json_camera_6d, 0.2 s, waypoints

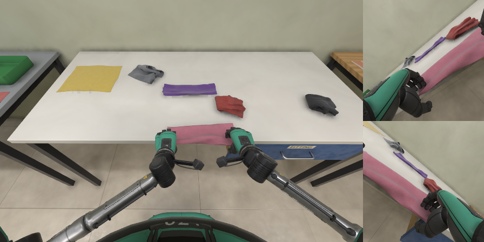R 200 91 627, -1 32 95, -2 -95 32, 40, tips 15 19 124, 21 74 125, 4 75 126, -13 75 121, -27 77 109. L -39 97 623, -1 30 95, 1 95 -30, 41, tips 15 -19 124, 21 -75 125, 4 -76 126, -12 -75 122, -28 -77 109. Base. Head 0 49. Camera 1359, 0 -61 -79
{"right": {"position": [0.200, 0.091, 0.627], "rotation": [-1.000, 0.013, -0.012, -0.016, -0.947, 0.320], "gripper": 0.040, "thumb": [0.015, 0.019, 0.124], "index": [0.021, 0.074, 0.125], "middle": [0.004, 0.075, 0.126], "ring": [-0.013, 0.075, 0.121], "little": [-0.027, 0.077, 0.109]}, "left": {"position": [-0.039, 0.097, 0.623], "rotation": [1.000, -0.009, 0.012, 0.012, 0.953, -0.303], "gripper": 0.041, "thumb": [0.015, -0.019, 0.124], "index": [0.021, -0.075, 0.125], "middle": [0.004, -0.076, 0.126], "ring": [-0.012, -0.075, 0.122], "little": [-0.028, -0.077, 0.109]}, "base": [0.000, 0.000, 0.000], "head": [0.001, 0.850]}

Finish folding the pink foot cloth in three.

{"right": {"position": [0.200, 0.092, 0.630], "rotation": [-1.000, 0.007, -0.006, -0.008, -0.970, 0.245], "gripper": 0.040, "thumb": [0.015, 0.019, 0.124], "index": [0.021, 0.074, 0.125], "middle": [0.005, 0.073, 0.126], "ring": [-0.013, 0.075, 0.121], "little": [-0.027, 0.077, 0.109]}, "left": {"position": [-0.039, 0.100, 0.626], "rotation": [1.000, -0.009, 0.011, 0.012, 0.972, -0.236], "gripper": 0.039, "thumb": [0.015, -0.019, 0.124], "index": [0.021, -0.074, 0.125], "middle": [0.004, -0.072, 0.125], "ring": [-0.012, -0.075, 0.122], "little": [-0.028, -0.077, 0.109]}, "base": [0.000, 0.000, 0.000], "head": [0.001, 0.850]}
